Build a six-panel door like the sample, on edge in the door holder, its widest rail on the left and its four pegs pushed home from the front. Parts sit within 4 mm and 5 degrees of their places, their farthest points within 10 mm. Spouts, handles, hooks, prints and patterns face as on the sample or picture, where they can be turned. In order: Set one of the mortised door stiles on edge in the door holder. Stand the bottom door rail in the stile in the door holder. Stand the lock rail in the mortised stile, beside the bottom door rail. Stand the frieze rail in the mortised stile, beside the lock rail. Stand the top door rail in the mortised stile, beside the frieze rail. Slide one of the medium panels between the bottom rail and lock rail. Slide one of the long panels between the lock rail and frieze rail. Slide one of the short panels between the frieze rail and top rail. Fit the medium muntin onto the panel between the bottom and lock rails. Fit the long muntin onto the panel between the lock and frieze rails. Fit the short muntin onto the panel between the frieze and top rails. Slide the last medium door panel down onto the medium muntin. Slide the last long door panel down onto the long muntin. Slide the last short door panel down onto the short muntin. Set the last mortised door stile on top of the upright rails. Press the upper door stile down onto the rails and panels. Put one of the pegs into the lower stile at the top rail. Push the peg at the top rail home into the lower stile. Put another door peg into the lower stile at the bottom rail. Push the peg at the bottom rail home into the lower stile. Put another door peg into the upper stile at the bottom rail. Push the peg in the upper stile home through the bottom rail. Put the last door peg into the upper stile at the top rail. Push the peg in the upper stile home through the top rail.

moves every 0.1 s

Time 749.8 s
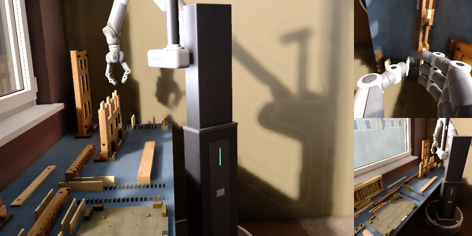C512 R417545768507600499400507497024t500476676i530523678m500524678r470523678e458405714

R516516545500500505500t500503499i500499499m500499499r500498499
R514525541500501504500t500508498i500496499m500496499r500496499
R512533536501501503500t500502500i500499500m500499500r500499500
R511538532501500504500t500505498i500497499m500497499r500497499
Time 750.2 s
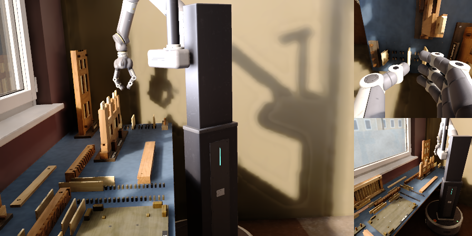C512 R422557786502600499400502497017t500481675i530521678m500521678r470520678e460414728

R510542528501500504500t500497501i500500501m500500501r500500501
R509544525501500503500
R508546521501500502500
R506547517501500502500
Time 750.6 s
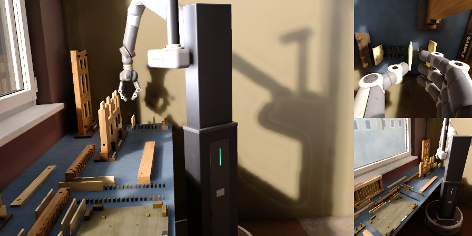C512 R426577797498600499400498497019t500478675i530521678m500521678r470520679e460429742

R505544514501500502500
R504538512501500502500
R503528509501500502500
R502518506
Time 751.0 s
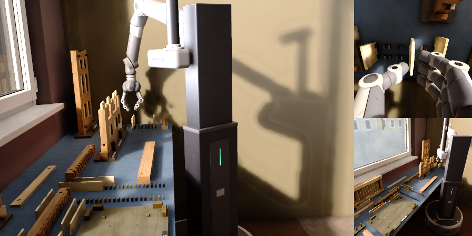C512 R428592802496600500400496497020t500478676i530521678m500521678r470520679e461443750

R501509502
hold
hold
hold
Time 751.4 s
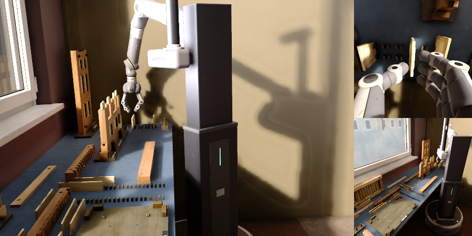C512 R428593802495600500400495497020t500478676i530521678m500521678r470520679e461445751

R499506501i500499500m500499500r500499500
R499512501500501501500t500503499i500497499m500497499r500497499
R500516500t500502501i500497500m500497500r500498500
R500516500t500505499i500497499m500497499r500497499e497514503
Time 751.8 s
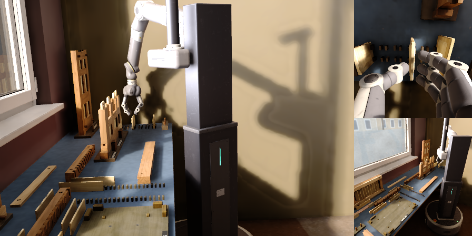C512 R428599802495600500400495498016t500480676i530518678m500519678r470518678e461449753

R500515500t500500501i500499500m500499500r500499500e496514502
R500514500e498513503
R500512500e499511503
R500509500t500499500e500509503
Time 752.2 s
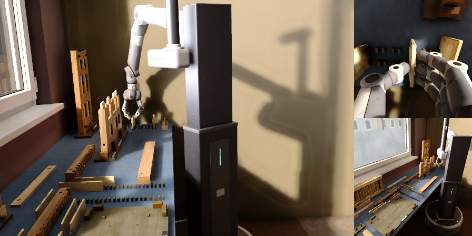C512 R427605802495600500400495498015t500480676i530518678m500518678r470518678e460454754

R500505500500500500500e498505500
hold
hold
hold
Rt500504500i500496500m500496500r500496500
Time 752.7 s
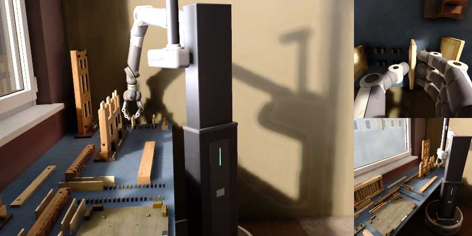C512 R427605802495600500400495498015t500480676i530518678m500518678r470518678e460455754

Rt500505500m500495500r500495500
Rt500505500i500495500r500495500
Rt500505500i500495500m500495500r500495500
Rt500501500i500495500m500495500r500499500
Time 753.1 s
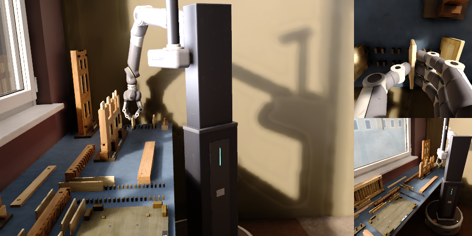C512 R427605802495600500400495498006t500484676i530513678m500513678r470513679e460455754

Ri500499500m500499500
Rt500506498i500499499m500499499r500497499
Rt500511496i500497498m500497498r500495498
Rt500513494i500495497m500495497r500493497
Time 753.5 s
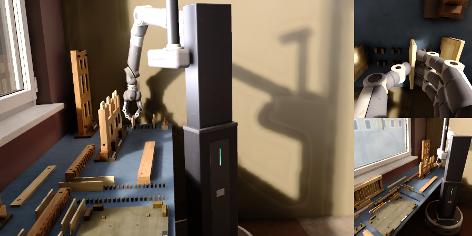C512 R427605802495600500400495498005t500485676i530513678m500513678r470513678e460455754

Rt500512495i500494498
Rm500494498r500493497
hold
hold
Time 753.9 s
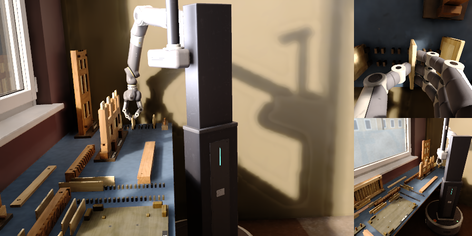C512 R427605802495600500400495498004t500485676i530513678m500513678r470513678e460455754

R500491500
R501481499
R503470494499501500500
R506462487499502499500
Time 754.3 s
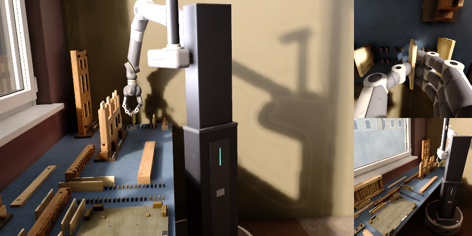C512 R429596801495600499400495499004t500485676i530513678m500513678r470512678e461448752

R510459479498503498500
R513460471497505498500
R514461467497505498500
R513462465498505498500
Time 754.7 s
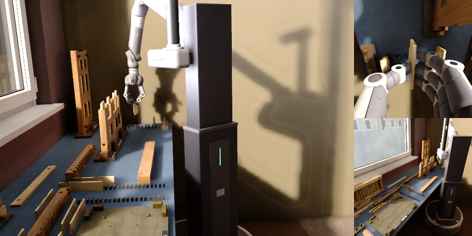C512 R435578788497600497400497506004t500485676i530513678m500513678r470512678e463428744

R511463464498505498500
R509463462498505498500
R507464461498505498500i500493497
R505465460498504498500
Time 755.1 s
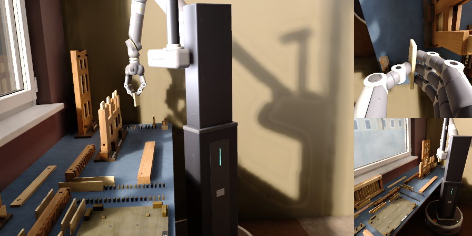C512 R439562771499600496401499514004t500485676i530513678m500513678r470512678e467411731

R503466459499503498500
R500467459499503498500
R498468458500503499500e507472459
R496469458501502500500e510473457
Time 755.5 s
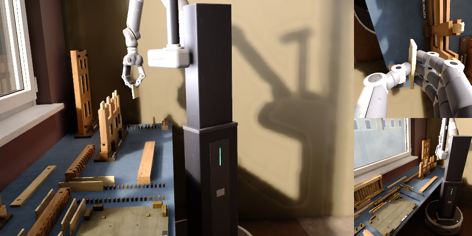C512 R439547753499600497402500518004t500485676i530512678m500513678r470512678e471396714

R493470456501501501500
R491472455501500501500
R489474456501499501500
R486476456501498501500
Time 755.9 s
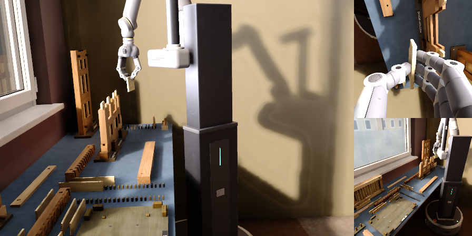C512 R436535733497600499402497517004t500485676i530512678m500513678r470512678e479386697

R483479455501497502500
R481482454501497503500
R480485454501496502500
R479488454501495502500
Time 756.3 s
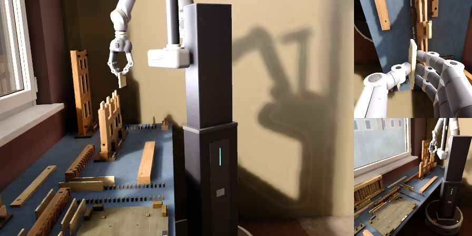C512 R428527712493600502401493512004t500485676i530512678m500513678r470512678e487381685

R477491453500494502500
R477494454500494502500
R477500454499495501500
R477507455499495499500
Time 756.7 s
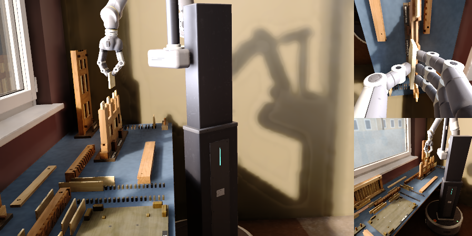C512 R418526691492600501400492503004t500485676i530512678m500513678r470512678e487381679

R479515460499495498500
R483519468499496499500
R491519482499498500500
R497516493
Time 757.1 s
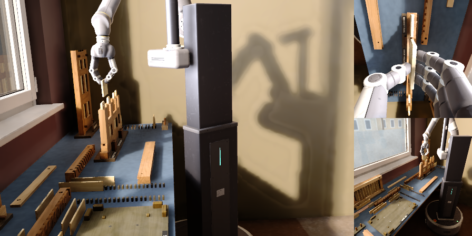C512 R412534679494600501400494499004t500485676i530512678m500513678r470512678e476385676

R500509499
hold
hold
hold
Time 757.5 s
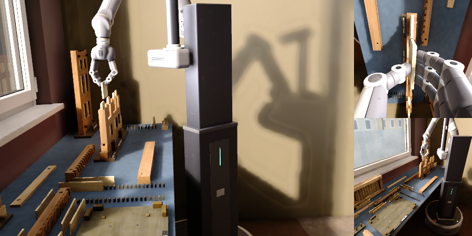C512 R412536678493600500400493499004t500485676i530512678m500513678r470512678e474386676

hold
hold
R500499501
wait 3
R501506500499499500500
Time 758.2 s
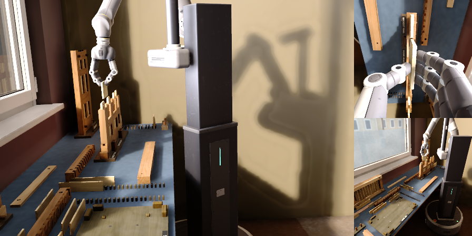C512 R412536679493600500400493499004t500485676i530512678m500513678r470512678e474386676

R501511501499499501500
R500513501
R501514500
R501516499r500494498
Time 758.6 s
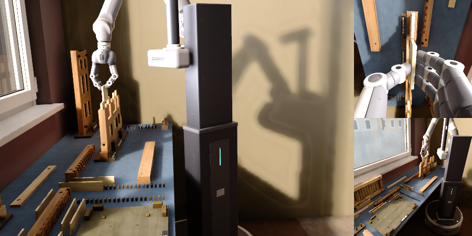C512 R412541679493600499400493498004t500485676i530512678m500513678r470512678e469388677

R500516500e485508498
R500514500e488507498
R501513500e489507500
R501516500
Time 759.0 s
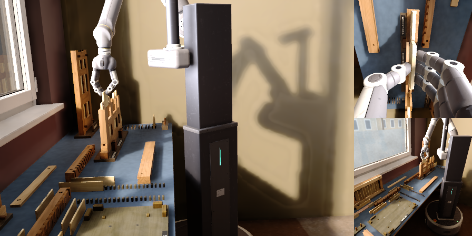C512 R412548679493600499400493498004t500485676i530512678m500513678r470513678e463392677

R500521500
R500524500
R500525500
R500520500
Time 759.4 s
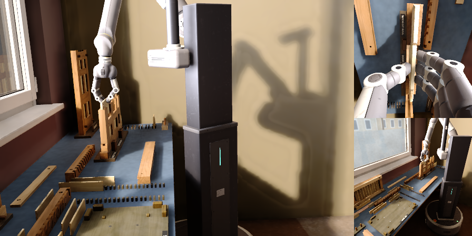C512 R412559679493600499400493498004t500485676i530512678m500513678r470513678e454398677

R500513500
R500509500
R501507500
hold
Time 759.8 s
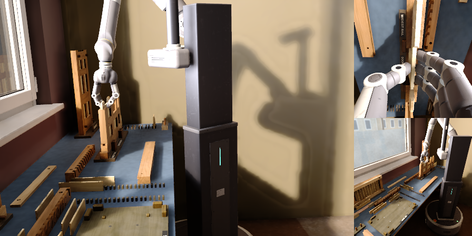C512 R412564679492600499400492498004t500485676i530512678m500513678r470513678e450402678

hold
R500501501
hold
Rt500508497i500495498m500495498r500495499
Rt500503499i500498500m500498500r500498500
R501501500t500499500i500501500m500501500r500501500
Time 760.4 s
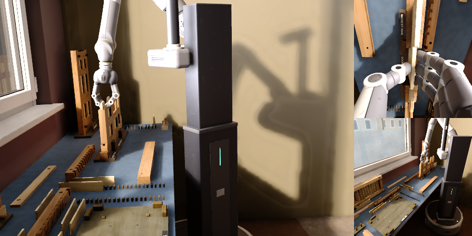C512 R412564679492600499400492498005t500485676i530513678m500513678r470513679e450402678

Rt500498500i500502500m500502500r500502500
Rt500497500i500503500m500504500r500504500
Rt500496500i500504500m500505500r500504500
Rt500495500i500504500r500504500
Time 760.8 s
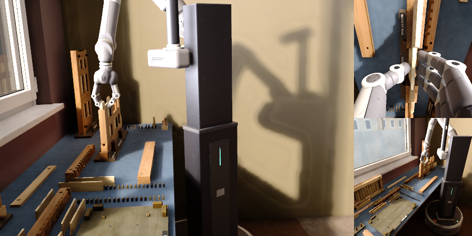C512 R412564679492600499400492498013t500481676i530516678m500517678r470517679e450402678

Rt500497500
Ri500502500
hold
R500499500
R500494500
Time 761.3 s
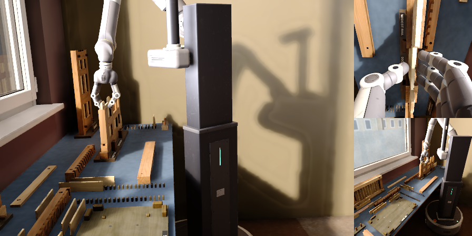C512 R412564679492600499400492498016t500479676i530519678m500519678r470519679e450402678

R500488500500499500500
R500480500
R500474500
R500472500
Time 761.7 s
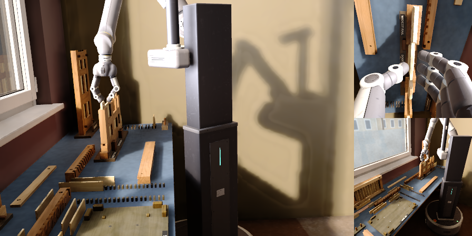C512 R412554679492600499400492497016t500479676i530519678m500519678r470519679e457396677

R501474500
R501480500
R500487500
R499494500
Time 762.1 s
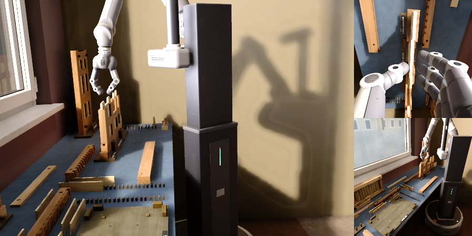C512 R412546679492600499400492497016t500479676i530519678m500519678r470519679e465391677

R499498500
hold
hold
R501499509t500498500i500502500m500502500r500502500
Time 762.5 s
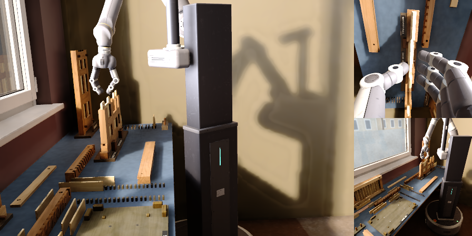C512 R412546679492600499400492497017t500479676i530519678m500519678r470519679e465390677

R500498519
R500497532
R500495542
R500494549
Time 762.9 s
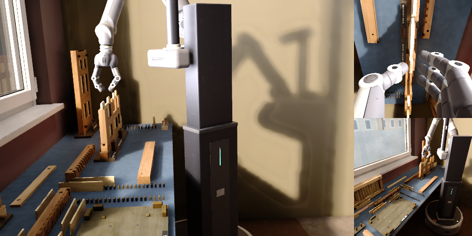C512 R412544695492600499400492497020t500477676i530521678m500521678r470521679e466390684

R500494553
R500495553
R499495553
R500496553
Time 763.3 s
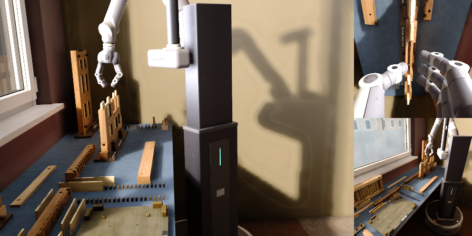C512 R411542719492600499400492497020t500477676i530521678m500521678r470521679e468391696

R500498553501501499500e498508520
R499499553e496509520
R499499553e497510524
R500500554500500500500e497512526
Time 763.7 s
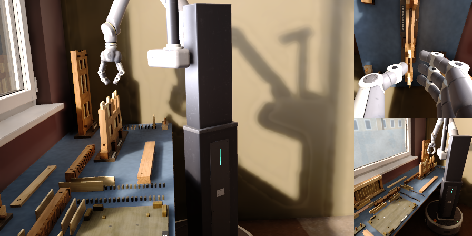C512 R410541743493600499400493498020t500477676i530521678m500521678r470521679e467395707

R500502553
R499503553
R499504553501500500500
R499507553
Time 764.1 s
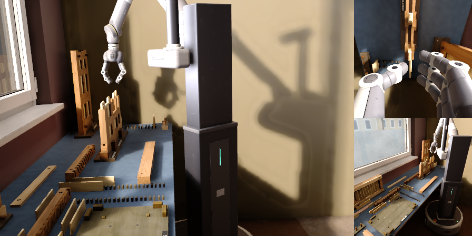C512 R409543766494600499400494497020t500477676i530521678m500521678r470521679e465403719

R499511552
R499516550501500500500
R498521548
R498526546
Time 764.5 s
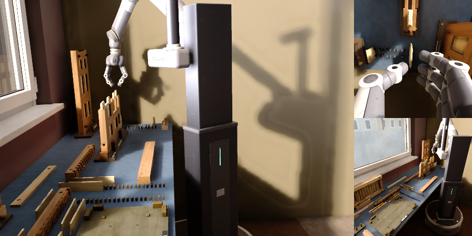C512 R407551789494600499400494497020t500477676i530521678m500521678r470521679e462415733

R499531542501500500500
R499538535
R498544526501500500500
R497549514501500500500
